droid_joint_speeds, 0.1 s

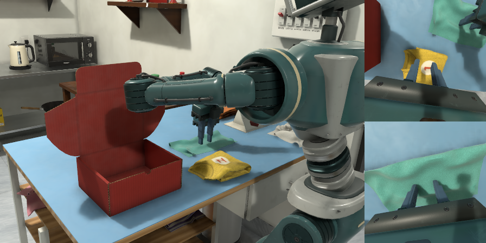R joints 71 14 -89 67 -105 79 -126, 527 -55 19, 0 1 -100, -1 -100 -1, 40. L joints 79 38 -88 124 73 -86 86, 375 91 134, 14 -8 -99, 0 -100 8, 30. Torso joints 410. Base. Camera -428 869 570, 72 -60 -33, -63 -78 3

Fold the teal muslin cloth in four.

[-0.02, -0.01, -0.01, -0.04, -0.01, -0.03, -0.02, 0.64, 0.00, 0.00, 0.00, 0.00, 0.00, 0.00, 0.00, 0.73, 0.000, 0.000, 0.000, 0.00]
